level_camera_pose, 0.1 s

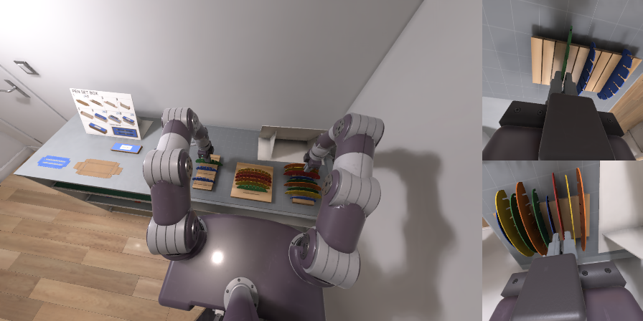R 360 759 440, 0 100 -1, 15 1 99, 10. L -196 791 524, -1 100 0, -15 0 -99, 8. Base. Camera 872, 0 84 55, 100 0 0
R590690360500600499515501599010 L451698381499600500485500401008 B500500500

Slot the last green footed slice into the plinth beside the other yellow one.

L451698381499600500485500401000
